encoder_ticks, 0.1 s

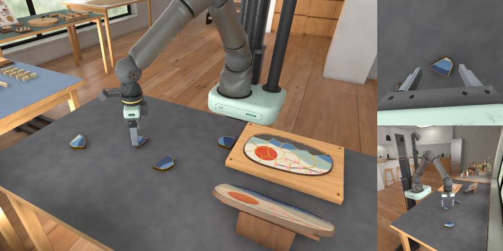R joints 4 36 -20 95 15 51 26, 560 -175 827, 0 0 -100, -83 -56 0, 85. Torso joints 412. Base. Camera 1115 303 1339, -74 -37 -56, -46 89 1
2098,2460,1826,3132,2216,2627,2345,85,412,0,0,2048

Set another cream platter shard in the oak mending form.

2098,2464,1827,3134,2217,2622,2345,82,412,0,0,2048
